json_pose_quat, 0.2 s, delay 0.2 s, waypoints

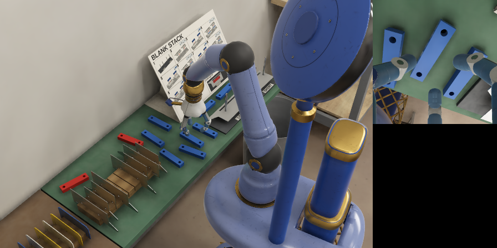R 388 -150 64, 0 0 -100, -21 -98 0, 50, tips 0 -33 147, 28 16 147, -28 16 147. Base. Camera -226 1026 1379, 34 -63 -70, -88 -47 -1
{"arm": {"position": [0.388, -0.150, 0.064], "rotation": [0.001, -0.994, 0.106, 0.000], "gripper": 0.050, "thumb": [0.000, -0.033, 0.147], "index": [0.028, 0.016, 0.147], "middle": [-0.028, 0.016, 0.147]}, "base": [0.000, 0.000, 0.000]}

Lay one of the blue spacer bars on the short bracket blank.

{"arm": {"position": [0.387, -0.150, 0.057], "rotation": [-0.003, -0.995, 0.100, 0.003], "index": [0.029, 0.017, 0.147], "middle": [-0.029, 0.016, 0.147]}}
